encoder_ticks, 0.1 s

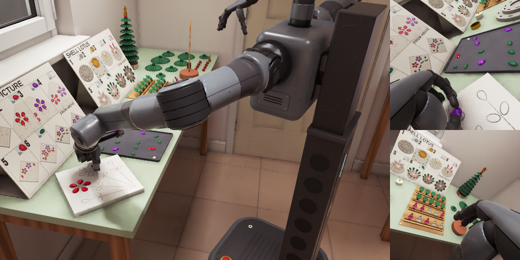R joints 69 131 -55 130 -72 56 -155, 418 -299 1096, 0 1 -100, 100 0 0, 96, tips 17 -13 122, 29 106 123, 6 107 125, -18 107 121. L joints 4 94 -30 105 105 -28 -19, 495 445 791, -3 -7 -100, -92 40 0, 5, tips 17 -31 107, 25 -58 109, 6 -45 65, -13 -42 58. Torso joints 603. Camera -252 1021 1455, 46 -73 -50, -83 -55 3
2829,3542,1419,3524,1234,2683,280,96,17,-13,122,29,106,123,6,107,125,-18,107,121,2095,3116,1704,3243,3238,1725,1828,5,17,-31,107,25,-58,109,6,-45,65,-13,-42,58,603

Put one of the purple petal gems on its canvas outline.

2830,3542,1419,3524,1234,2683,279,96,17,-13,122,29,106,124,6,107,125,-18,107,121,2098,3096,1699,3229,3232,1720,1813,0,18,-34,106,25,-55,107,6,-45,65,-13,-41,59,603
